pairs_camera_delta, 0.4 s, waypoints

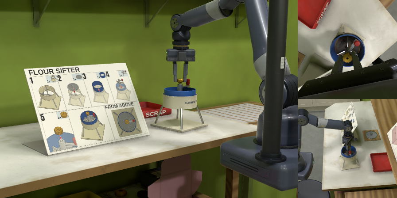R 126 -81 1779, -1 98 17, 100 0 8, 28. Base. Camera 408, 1 -99 -16

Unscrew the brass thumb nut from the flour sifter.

position x=+1 y=+0 z=+0 rotation rx=+0.2 ry=-48.8 rz=-8.7 grip=-28 | base forward=+0 left=+0 turn_left=+0.0
